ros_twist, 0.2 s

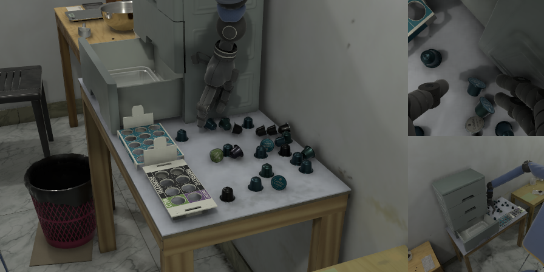R 819 -80 43, -10 24 -96, 76 64 8, 69, tips 0 -52 177, 15 38 178, -15 39 178. Base. Camera 224 -1342 695, 37 81 -46, 91 -42 0

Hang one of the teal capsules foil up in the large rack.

twist: {linear: {x: 0.001, y: 0.002, z: -0.001}, angular: {x: 0.00, y: 0.00, z: 0.00}}
gripper: {position: 0.055}
thumb: {thumb_x: 0.000, thumb_y: 0.041, thumb_z: 0.000}
index: {index_x: 0.000, index_y: -0.015, index_z: 0.000}
middle: {middle_x: 0.000, middle_y: -0.024, middle_z: 0.000}
cmd_vel: {linear: {x: 0.000, y: 0.000}, angular: {z: 0.00}}
